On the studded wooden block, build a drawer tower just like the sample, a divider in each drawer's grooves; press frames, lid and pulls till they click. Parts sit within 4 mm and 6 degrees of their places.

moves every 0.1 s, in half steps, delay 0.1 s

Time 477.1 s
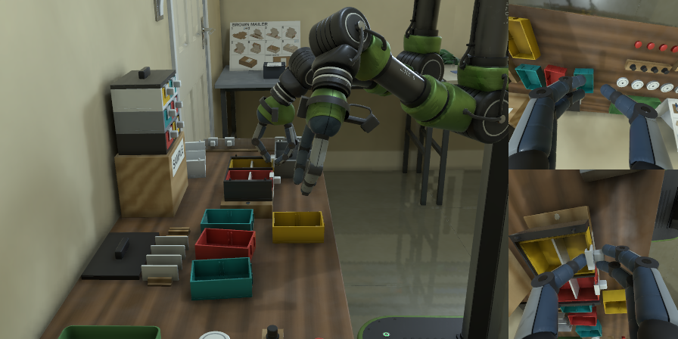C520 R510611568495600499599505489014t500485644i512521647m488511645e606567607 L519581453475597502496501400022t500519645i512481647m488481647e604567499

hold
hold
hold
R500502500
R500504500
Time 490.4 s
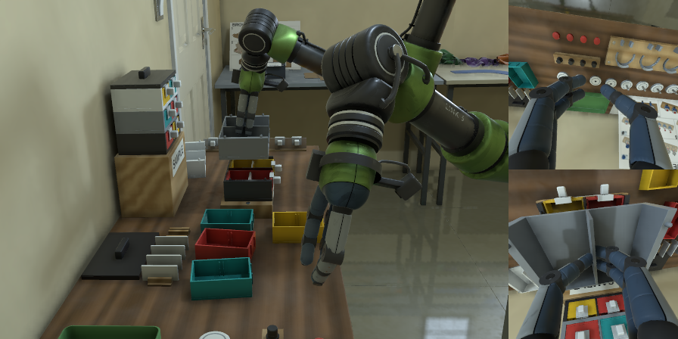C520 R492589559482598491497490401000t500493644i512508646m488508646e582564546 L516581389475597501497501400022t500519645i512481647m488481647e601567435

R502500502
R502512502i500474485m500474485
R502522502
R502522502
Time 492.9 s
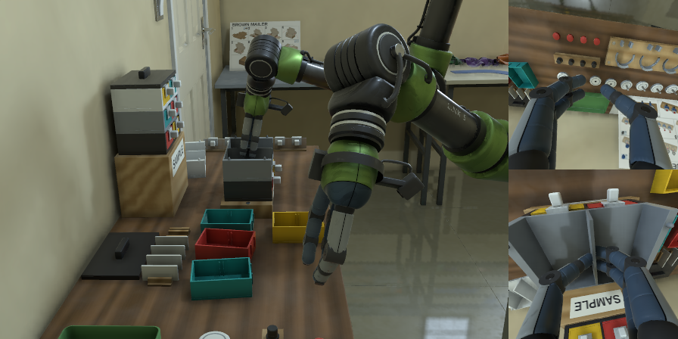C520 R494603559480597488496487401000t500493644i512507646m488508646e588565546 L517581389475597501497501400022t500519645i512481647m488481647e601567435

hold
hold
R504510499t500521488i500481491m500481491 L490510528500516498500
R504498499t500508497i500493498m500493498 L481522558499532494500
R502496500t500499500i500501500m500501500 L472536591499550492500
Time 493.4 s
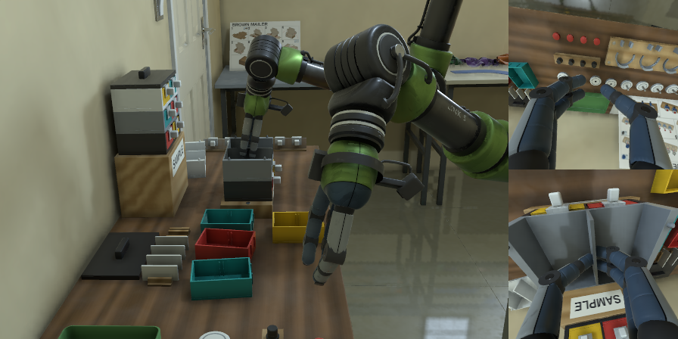C520 R494603560480597488496487401000t500494643i512508646m488508646e588565546 L516581389475597502495501400022t500519645i512481647m488481647e601567435

Rt500498500i500502500m500502500 L467544610498562490500
R502496500t500498500i500503500m500503500 L464550623498570488500
R504490499t500497500i500504500m500504500 L465552629498574488500
R504466499t500490501i500508500m500508500 L464554633498574488500
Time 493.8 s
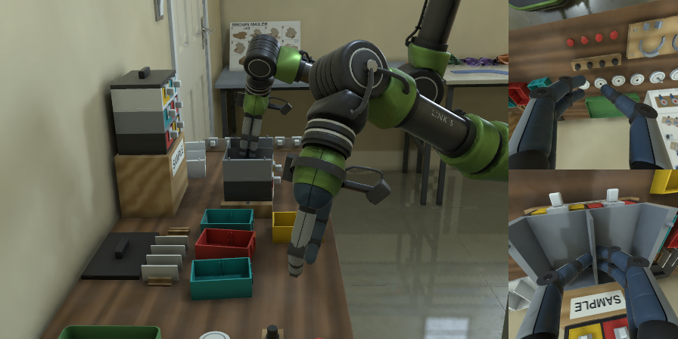C520 R494603560482598488496487401003t500491644i512510646m488511646e588565546 L511588405483598507466501406022t500519645i512481647m488481647e604567436

R505440503t500490501 L462554633496574490500
R517420520502500502500t500493501 L460554636495576491500
R534412539505502503500 L462554635495576491500
R556424564507502503500 L462556635493576491500
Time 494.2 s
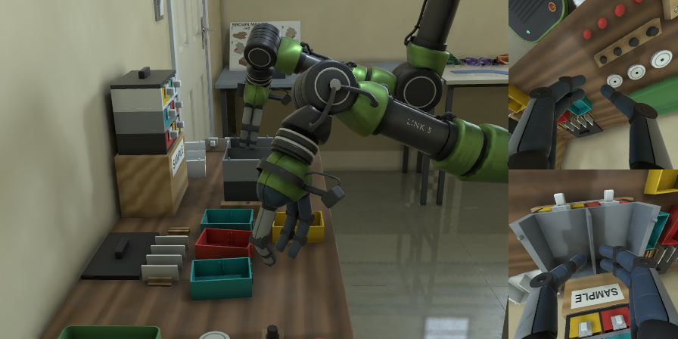C520 R495595560481598489496488401019t500481645i512518646m488518646e587565546 L505597426493599509431502427022t500519645i512481647m488481647e603567436

R571440582507502503500t500499500i500501500 L462556635493576493500
R581456595509502503500 L462556633491576495500
R589466602509502503500 L465558627491572495500
R589470604509504503500 L472560604491564497500
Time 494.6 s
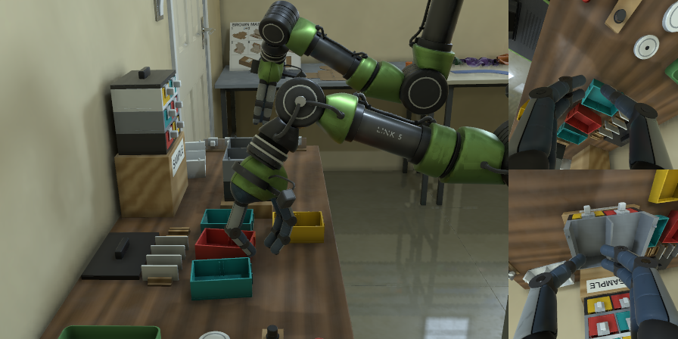C520 R504585572479597492495491401021t500480645i512519646m488519646e592566548 L499606447501600506408503461022t500519645i512481647m488481647e598567436

R591472603509504505500 L478562578493554497500
R588472600511502504500 L487546547496536499500
R586476596510502502500 L493526523
R573492582509502503500
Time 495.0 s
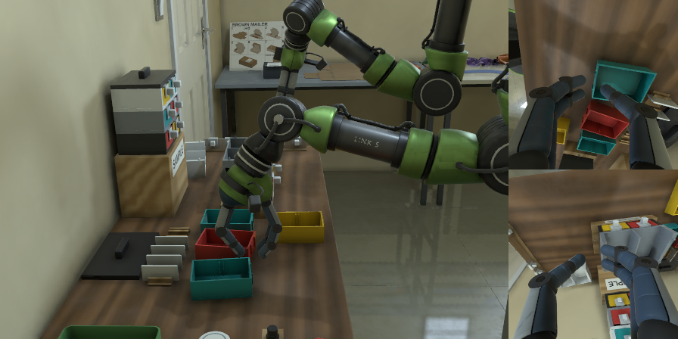C520 R518580588477597496494495400022t500480645i512519646m488519646e601567548 L495615461505600500400505491022t500519645i512481647m488481647e592566438

R556508564507502503500
R537514541506502501500
hold
R509504507
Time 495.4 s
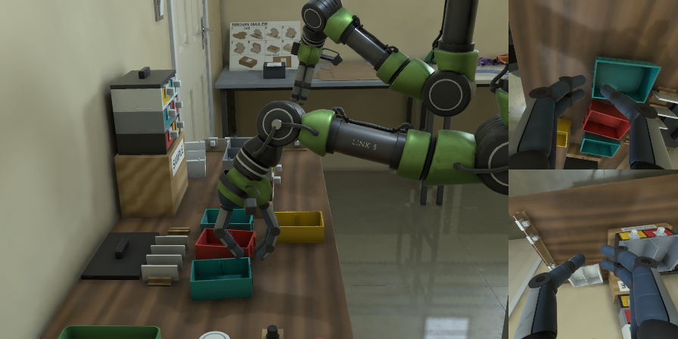C520 R528580600475597500493498400022t500480645i512519646m488519646e607567546 L494616462504600500400504495022t500519645i512481647m488481647e592566438

hold
hold
hold
hold
hold
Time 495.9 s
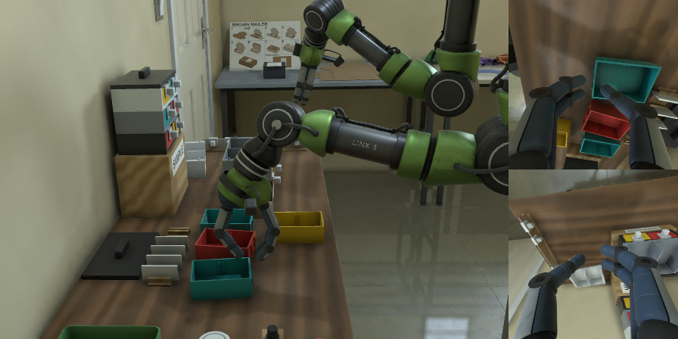C520 R528581601476597502492500400022t500480645i512519646m488519646e608567546 L494616462504600500400504494022t500519645i512481647m488481647e592566438

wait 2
R502498498 L500516502
L501532504500502500500
L501542504
L500538502
L502534500
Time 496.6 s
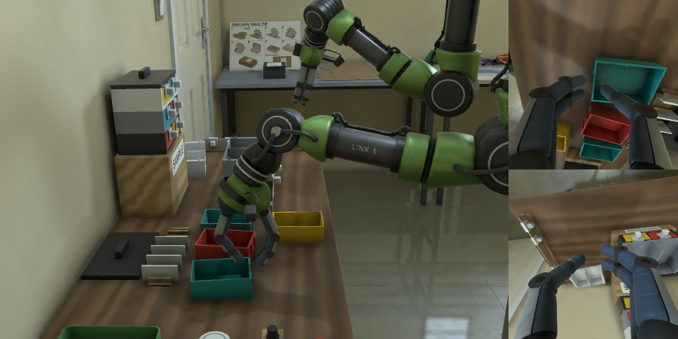C520 R528581601476597502492500400022t500480645i512519646m488519646e608567546 L494620463505600500400505495022t500519645i512481647m488481647e592566438

L502530500
L502522500
hold
hold
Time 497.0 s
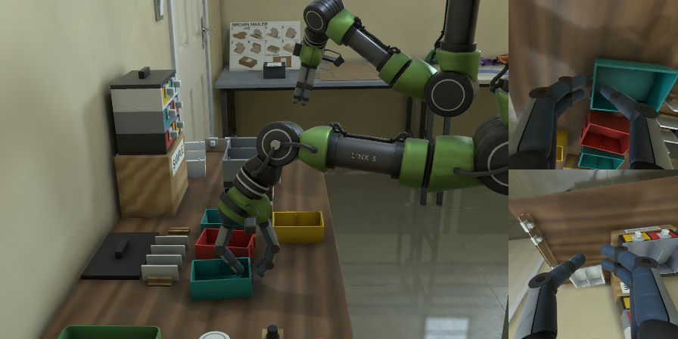C520 R528581601476597502492500400022t500480645i512519646m488519646e608567546 L494625463505600500400505495022t500519645i512481647m488481647e592566438

hold
hold
L502500498502500500500t500496501i500505500m500506500
L502502498
Lt500496500i500506500m500506500
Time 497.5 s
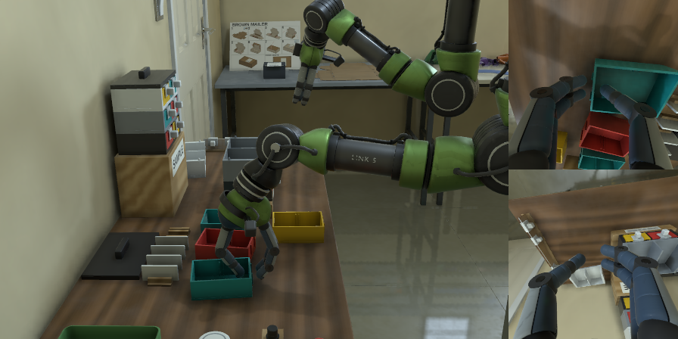C520 R528581601476597502492500400022t500480645i512519646m488519646e608567546 L494626463505600500400505495018t500518646i512483647m488483647e592566438

Lt500494500i500506500m500506500
Lt500494500i500506500m500506500
Lt500495500i500506500m500506500
Lt500494500i500506500m500506500
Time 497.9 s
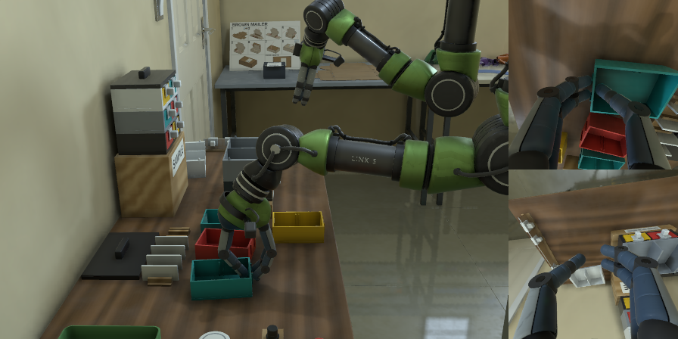C520 R528581601476597502493500400022t500480645i512519646m488519646e608567546 L494626463505600500400505495004t500511646i512490647m488490647e592566438

Lt500498499i500501499m500502499
Lt500487494i500509496m500510495
L500496500t500476485i500518490m500519489
L500470500t500470479i500524486m500525485
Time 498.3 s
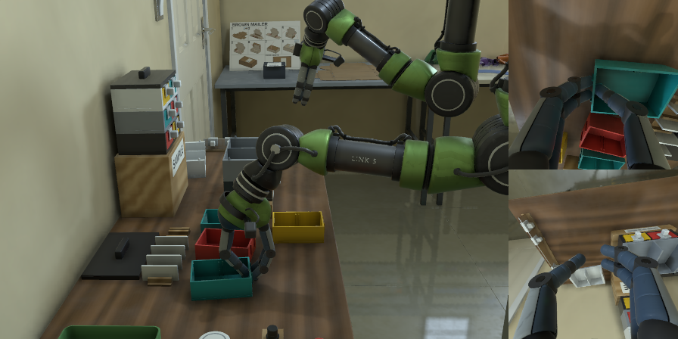C520 R528581601476597502492500400022t500480645i512519646m488519646e608567546 L494626463505600500400505495000t500509645i512492647m488493647e592566438

L503440504500500502500t500471481i500524486m500524486
L505408519t500473482
L510394541500502500500
L513394571500504500500
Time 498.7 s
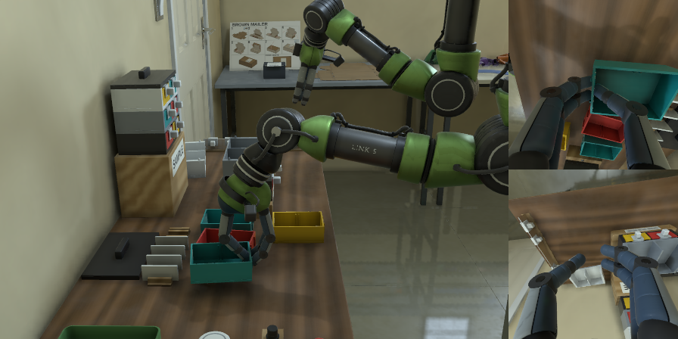C520 R528581601476597502492500400022t500480645i512519646m488519646e608567546 L494617464504600501400504495000t500507644i512493646m488493646e592566438

L519404594
L522420614500504500500
L523434624500504500500
L524446632500506500500
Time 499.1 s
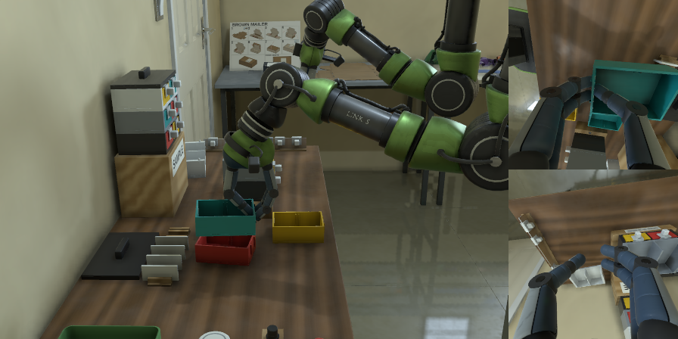C520 R528581601476597502492500400022t500480645i512519646m488519646e608567546 L497603479504600500400504498000t500507644i512493646m488493646e589566441

L525452636
L527456637500506500500
L527458637
L527458637502504500500
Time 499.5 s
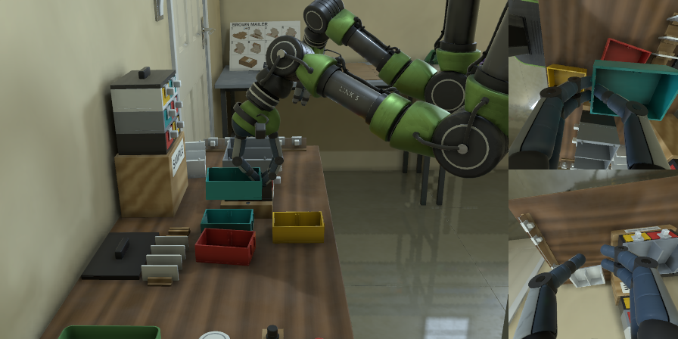C520 R528581601476597502492500400022t500480645i512519646m488519646e608567546 L501595501504600500400504500000t500507644i512493646m488493646e583564449

L525460638502504500500
L525464638502504500500
L526470640500504500500
L527480637500504500500
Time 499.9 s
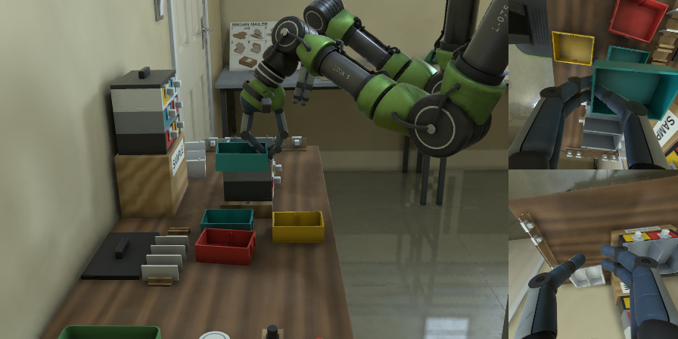C520 R528581601476597502492500400022t500480645i512519646m488519646e608567546 L504589523504600500400504502000t500507644i512493646m488493646e577560461

L527490633500504500500
L523508612502504500500
L519522586502504500500
L512522553
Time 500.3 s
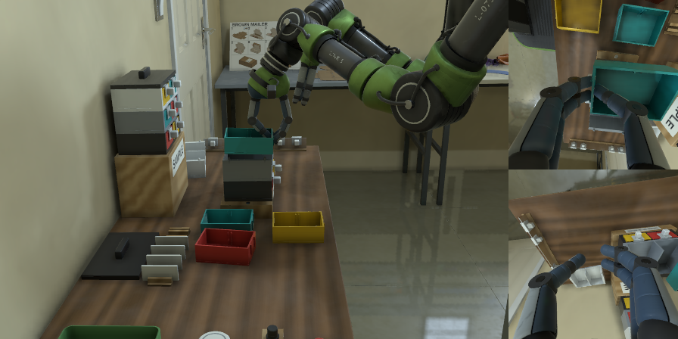C520 R528581601476597502492500400022t500480645i512519646m488519646e608567546 L508589543504600499400504505000t500507644i512493646m488493646e573554474

hold
L504504510
hold
hold
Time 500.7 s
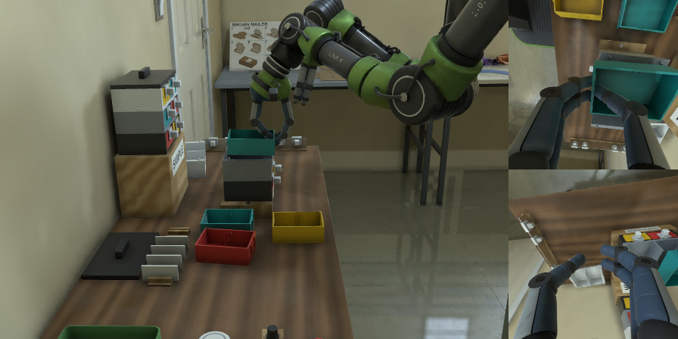C520 R528581601476597502492500400022t500480645i512519646m488519646e608567546 L509591548504600500400504506000t500507644i512493646m488493646e572552478

hold
Lt500474483i500525485
hold
L501498496
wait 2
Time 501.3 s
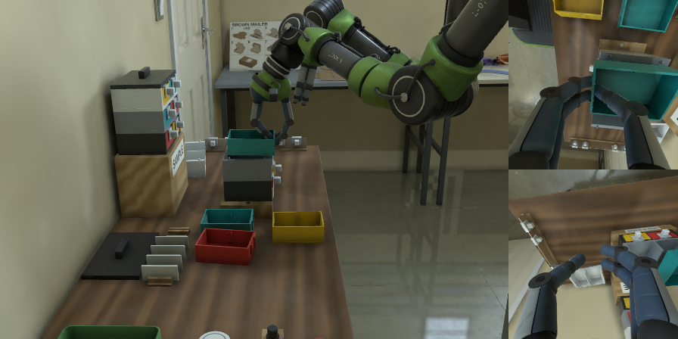C520 R528581601476597502492500400022t500480645i512519646m488519646e608567546 L509591548504600500400504506000t500507644i512493646m488493646e572552478

hold
L499498496510504496500
L497502494515506494500
L497508494515506494500
L497512496
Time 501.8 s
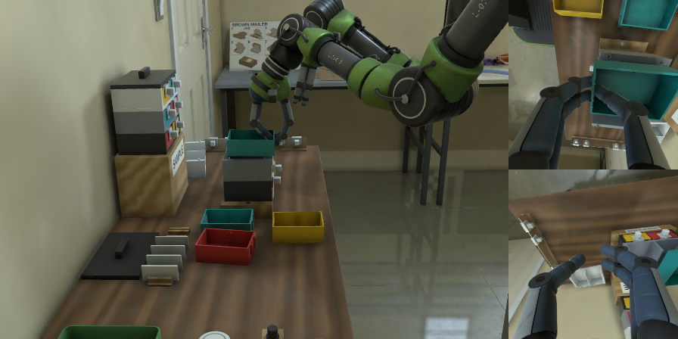C520 R528581601476597501493500400022t500480645i512519646m488519646e608567546 L509592548506600503400506507000t500507644i512493646m488493646e572553476

L499510496
L501506496
L502504498492500501500
L502506502484500502500
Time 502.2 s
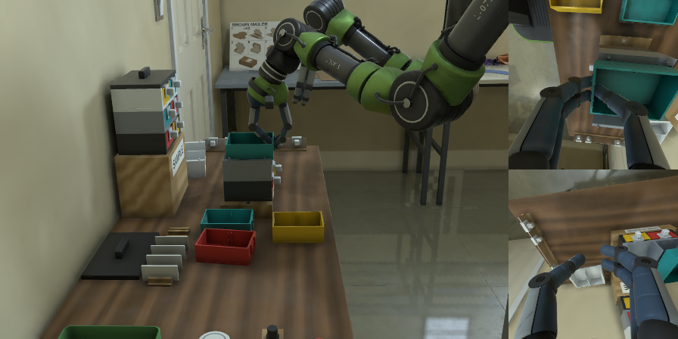C520 R528581601476597502493500400022t500480645i512519646m488519646e608567546 L508593548508599507401507509000t500507644i512493646m488493646e572553474

L503508504484500502500
L503508504
L502504502494498501500
L502502500
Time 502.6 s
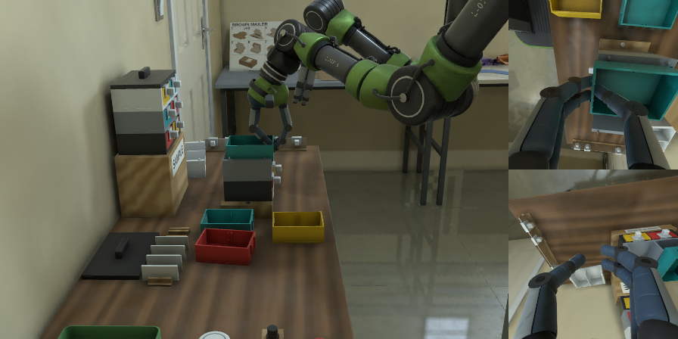C520 R528581601476597502492500400022t500480645i512519646m488519646e608567546 L508595548507600500401507508000t500507644i512493646m488493646e572552477

hold
L502498498500500500500
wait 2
L502512498
L502526498
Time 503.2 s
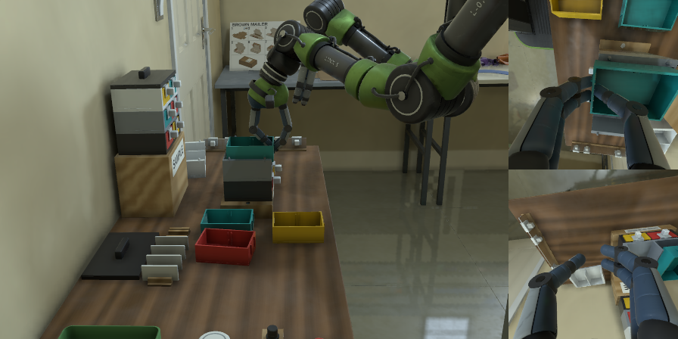C520 R528581601476597502493500400022t500480645i512519646m488519646e608567546 L508595548507600498401507508000t500507644i512493646m488493646e571551478

L502538498
L502540498
L502536498
L500528498
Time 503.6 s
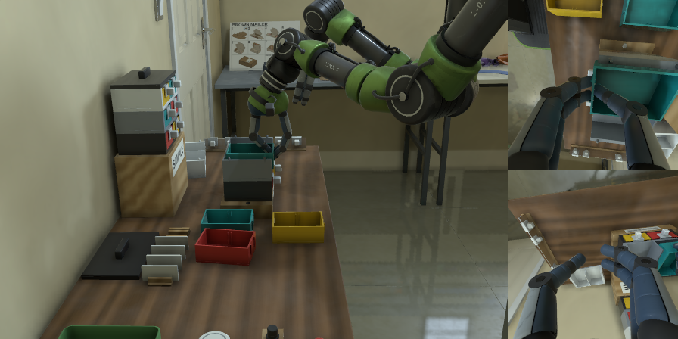C520 R528581601476597502492500400022t500480645i512519646m488519646e608567546 L508601548507600498401508508000t500507644i512493646m488493646e572552477

L496518499t500474484m500524486
L492508499
L492500499
hold
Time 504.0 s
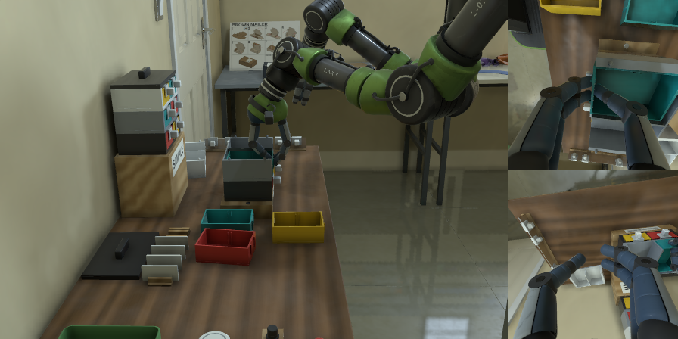C520 R528581601476597502492500400022t500480645i512519646m488519646e608567546 L508604548507600498401507508000t500507644i512493646m488493646e571551478

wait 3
Lt500486493i500513493m500513494
Lt500499500i500501500m500501500
Lt500501500i500499500m500499500
Lt500503500i500498500m500498500
Lt500503499i500497499m500497499
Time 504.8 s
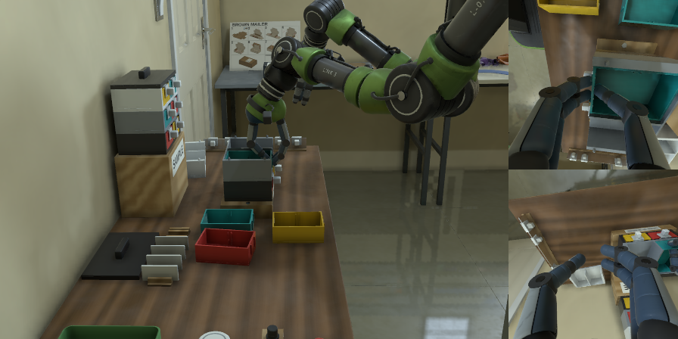C520 R529581601476597502492500400022t500480645i512519646m488519646e608567546 L507604548507600498401507508000t500508645i512491646m488491647e571551478

L502498498t500506500i500495500m500494500
L502490498t500506501i500494500m500494500
R501498494500498500500 L502480498
R493498471500490500500 L502454498i500498500m500498500
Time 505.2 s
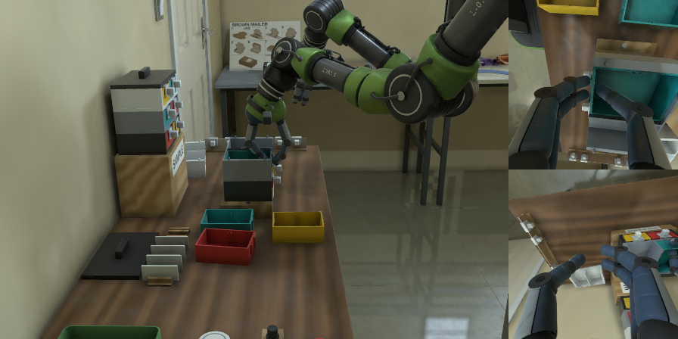C520 R528581601476597502493500400022t500480645i512519646m488519646e608567546 L507604548507600498401507508011t500514644i512486646m488486646e571551478

R485498442500480498500 L503428493500498500500
R474498411499470496500 L503410469502488502500
R468498388499462494500 L504408437504478501500
R464498372499456492500 L508428398506466501500
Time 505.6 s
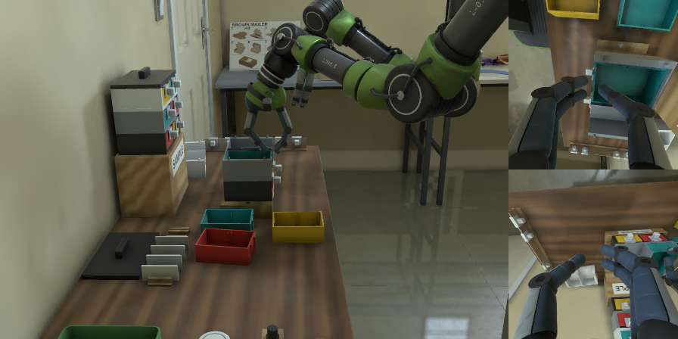C520 R526581594477597499501500400022t500480645i512519646m488519646e609567545 L507595547507600499400507506015t500516645i512484646m488484646e571551478

R463498364499454492500 L510452369506460501500
R460500360499454492500 L512474352506458501500
R460502360501452492500 L513484346506456501500
R460508362501452492500 L512490344505456503500
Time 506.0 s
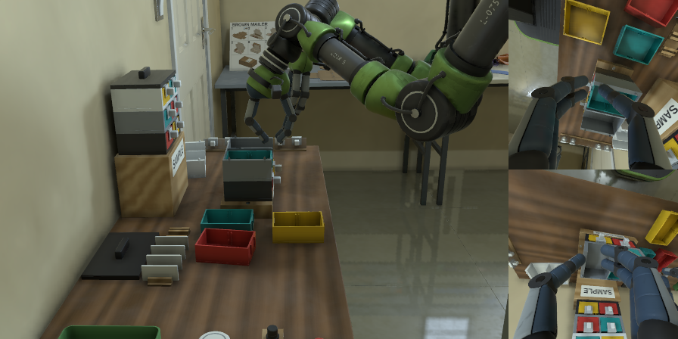C520 R520581574482598495525499403022t500480645i512519646m488519646e609567545 L508585530506600504401506487015t500516645i512484646m488484646e575557467

R460514362501452492500 L512490342505456503500
R460520362501452492500 L512492342505456503500
R461528364501452494500 L512492342505456503500
R461534366501452494500 L512492342505456503500
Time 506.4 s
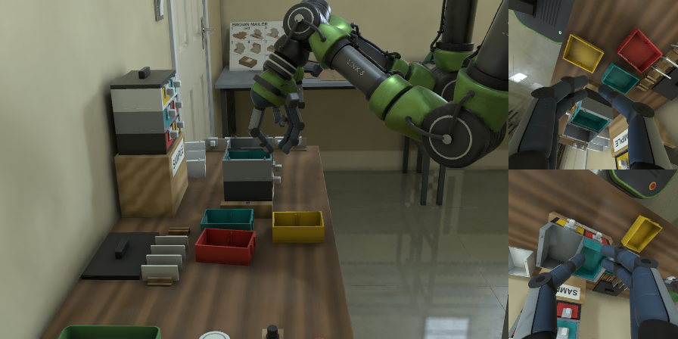C520 R514583552488599492549499413022t500480645i512519646m488519646e605567546 L509584506502600509407505464015t500516645i512484646m488484646e582563454

R463542368501454494500 L512492344503456504500
R464550370503454493500 L514490344503456506500
R464556372503452493500 L514490344503456506500
R464560374503452495500 L512490344503456506500
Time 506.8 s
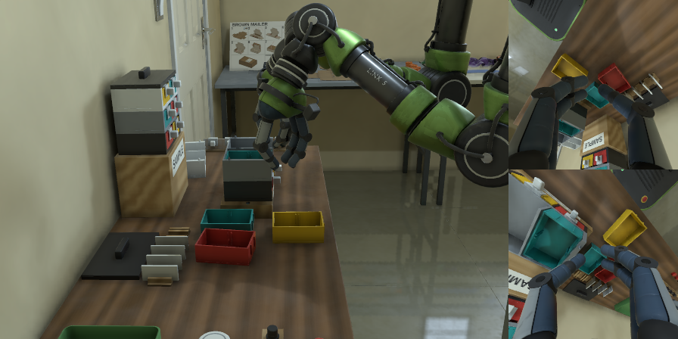C520 R507589531495599491569497428022t500480645i512519646m488519646e600567544 L510582481498599512418505443015t500516645i512484646m488484646e590566443

R464562374503452495500 L513492346503456506500
R465564376505452495500 L513492346501456506500
R465566378505452495500 L513492346501454506500
R466568382506454497500 L513490346501454506500
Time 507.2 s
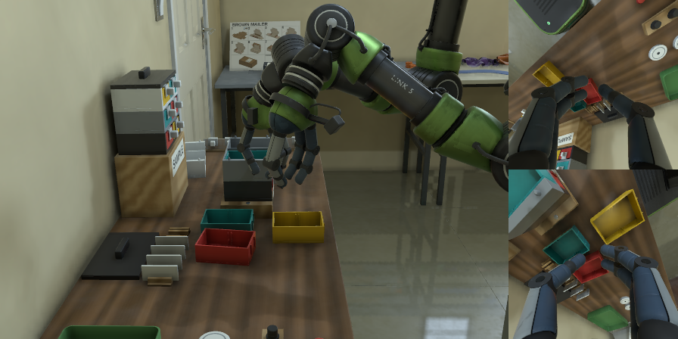C520 R502599511500600494586497448022t500480645i512519646m488519646e593566539 L512581457492599513434504425015t500516645i512484646m488484646e599567436

R466568388504456497500 L513490346499456508500
R474568409504460497500 L513490346499456508500
R482566434504466499500 L513492348499456506500
R490548461502478500500 L513490348499456506500
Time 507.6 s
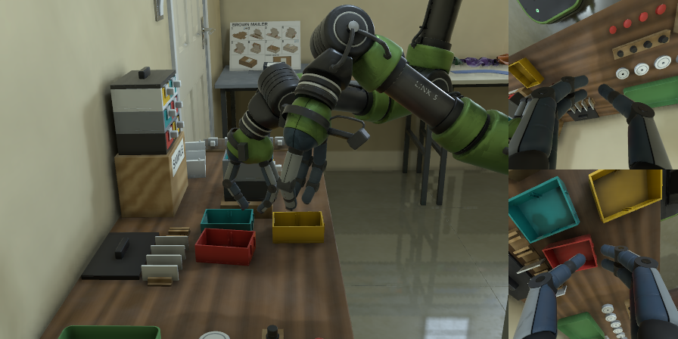C520 R496610494504600498596496471022t500480645i512519646m488519646e585563533 L513579432485598511453503412015t500516645i512484646m488484646e605567435

L513490348497456507500
L513492348497456507500
R500502500 L512496354497456507500
L511508373497460507500
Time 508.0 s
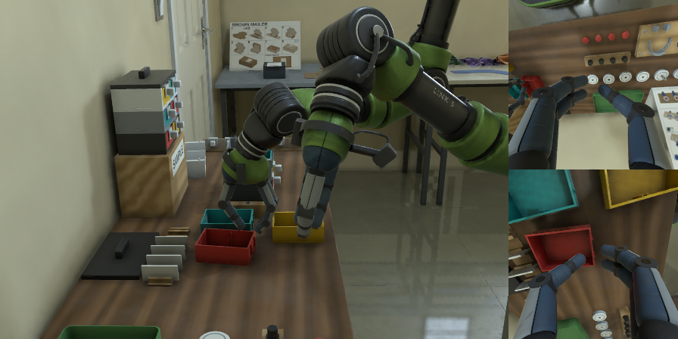C520 R495616488505600500598495480022t500480645i512519646m488519646e583562531 L515578408480598508476502403015t500516645i512484646m488484646e604567436

L509520399497468507500
L506522436497478505500
L503514467
hold
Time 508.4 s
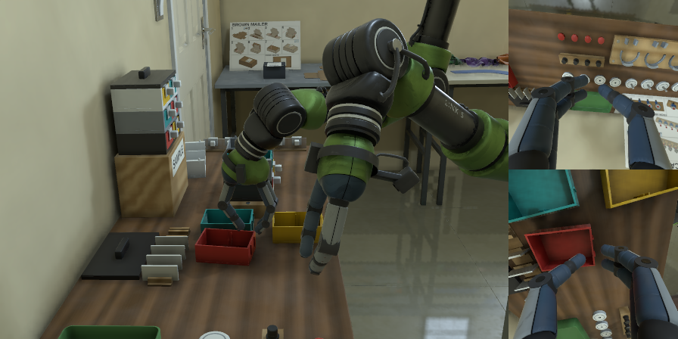C520 R495616488505600499598495480022t500480645i512519646m488519646e583563531 L516580391475597503494502400015t500516645i512484646m488484646e601567435

hold
hold
hold
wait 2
L503498504
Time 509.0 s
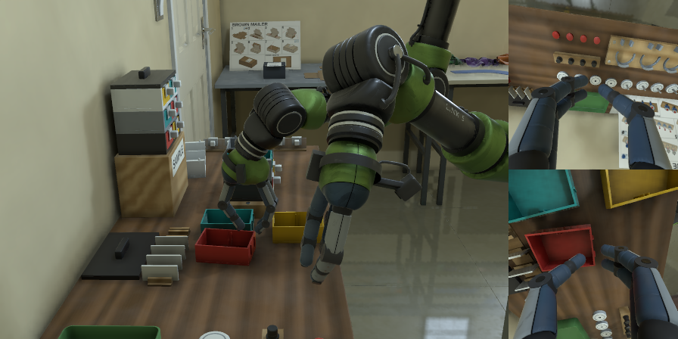C520 R495616488504600499598496480022t500480645i512519646m488519646e583563531 L516581389475597501497500400015t500516645i512484646m488484646e601567435

R501498504 L503498506
hold
hold
hold
hold
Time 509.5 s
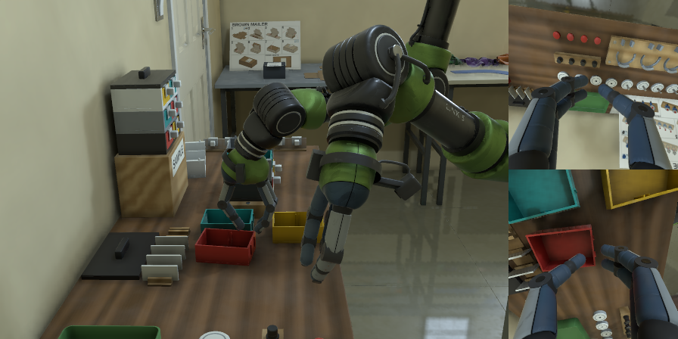C520 R495616489504600499598495480022t500480645i512519646m488519646e583563531 L516581389475597501497500400015t500516645i512484646m488484646e601567436

R504516501500498500500
R504534501
R504542501
R504540501
R502534500
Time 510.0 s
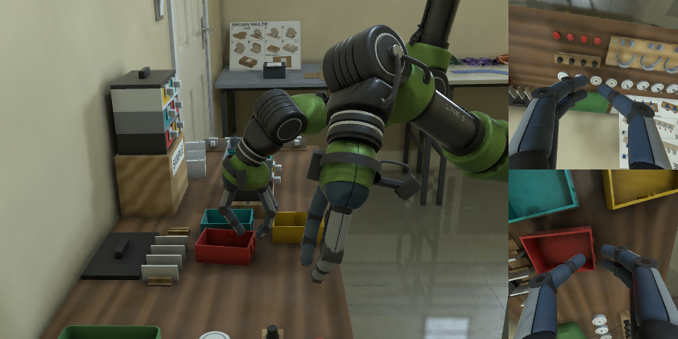C520 R495620489505600500598495481022t500480645i512519646m488519646e583563531 L516581389475597501497500400015t500516645i512484646m488484646e601567436

R502530502
R502522502
hold
hold
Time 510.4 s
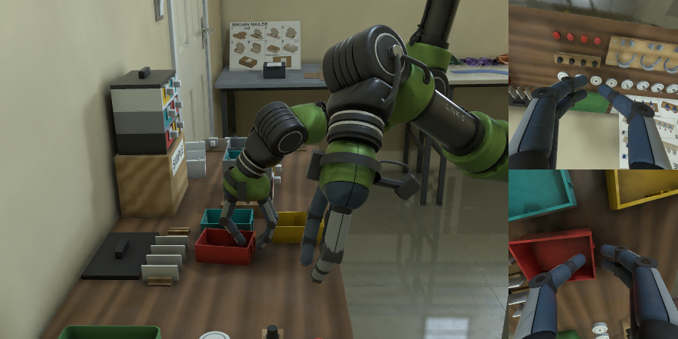C520 R495625489505600500598495481022t500480645i512519646m488519646e583563531 L516581389475597501497500400015t500516645i512484646m488484646e601567436

hold
hold
Rt500503500i500497500m500497500
R500500500498500502500t500504500i500496500m500496500
Ri500496500
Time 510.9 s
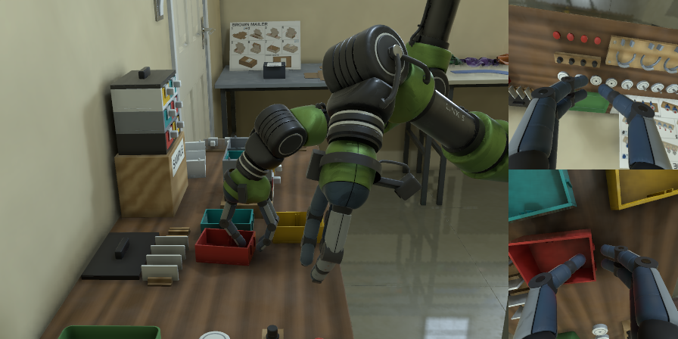C520 R495626489505600499598495481021t500481645i512519646m488518646e583563531 L516581389475597501497500400015t500516645i512484646m488484646e601567436

Rt500504500i500496500m500496500
R502500502t500504500i500496500m500496500
Rt500504500i500496500m500496500
Rt500504500i500496500m500496500
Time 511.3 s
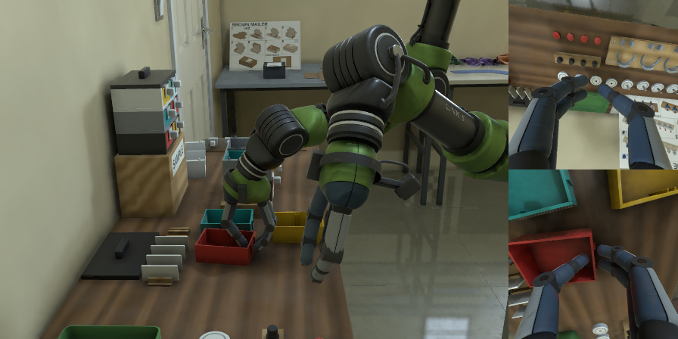C520 R495626489504600499598496481011t500486645i512514646m488513646e584563531 L516581389475597501497500400015t500516645i512484646m488484646e601567436

Rt500504500i500496500m500496500
Rt500504500i500496500m500496500
R502494502t500504500i500496500m500496500
R502470502t500499500i500495500m500501500
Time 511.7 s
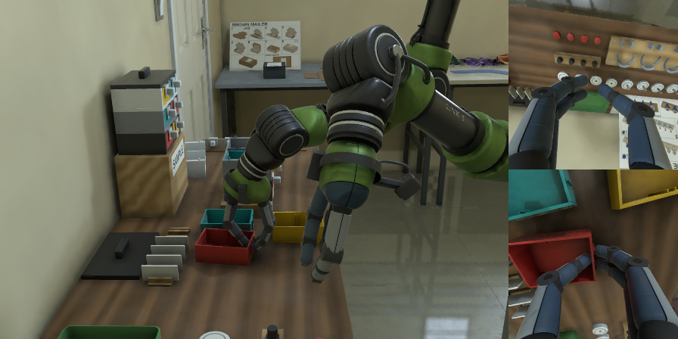C520 R495626489504600499598496481002t500490645i512509646m488510647e584563531 L516581389475597501497500400015t500516645i512484646m488484646e601567436

R503440504500498500500t500505497i500496498m500496498
R506408511500496500500t500518491i500488494m500486494
R512386524500492500500t500528483i500481489m500478489
R521378543500490500500t500530480i500478487m500476487
